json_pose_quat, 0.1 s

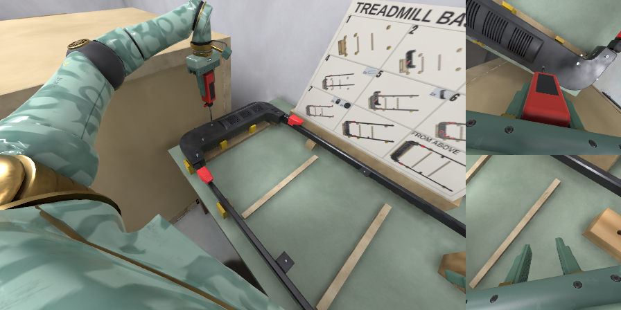R 404 -354 154, 43 24 -87, 51 -86 1, 40. L 576 424 261, 1 1 -100, -100 6 -1, 42. Base. Head 32 50. Camera 146 41 552, 54 34 -77, 53 -85 0
{"right": {"position": [0.404, -0.354, 0.154], "rotation": [0.064, -0.933, -0.254, -0.248], "gripper": 0.040}, "left": {"position": [0.576, 0.424, 0.261], "rotation": [0.006, -0.686, 0.728, 0.001], "gripper": 0.042}, "base": [0.000, 0.000, 0.000], "head": [0.560, 0.873]}

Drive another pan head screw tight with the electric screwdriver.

{"right": {"position": [0.405, -0.354, 0.153]}, "left": {"position": [0.577, 0.424, 0.265], "rotation": [0.005, -0.686, 0.727, 0.001], "gripper": 0.032}, "head": [0.558, 0.873]}
